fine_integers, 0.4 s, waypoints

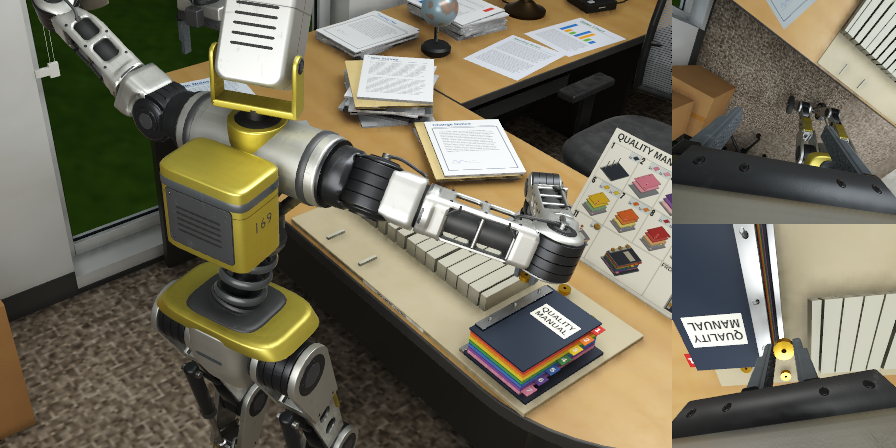R 397 -395 861, 0 0 -100, 21 98 0, 25. L 309 331 1181, 0 0 -100, 0 -100 0, 110. Base. Camera -969 -779 1972, 69 42 -59, 54 -84 2
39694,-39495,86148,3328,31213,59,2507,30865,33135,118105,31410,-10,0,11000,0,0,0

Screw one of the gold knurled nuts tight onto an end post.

39486,-42831,86193,3336,31210,25,0,30869,33144,118104,31415,-11,-4,11000,0,-1,-1
